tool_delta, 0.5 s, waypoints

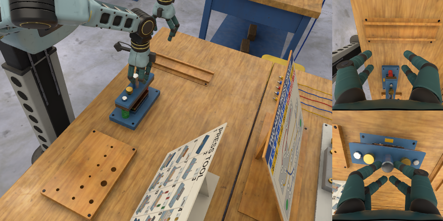R -46 646 725, 0 100 0, 30 0 95, 22, tips 19 -19 131, 19 19 131, -19 11 128, -19 -8 128. L 29 612 975, 0 100 0, 91 0 -42, 66, tips 19 41 131, 19 -41 131, -19 -41 131, -19 41 131. Camera 803, 5 74 67, 100 -7 0

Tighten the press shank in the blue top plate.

R500506500500500466510t500495500i500505500m500512502r500485503 L500500500500500500501t500501500i500500500m500500500r500500500
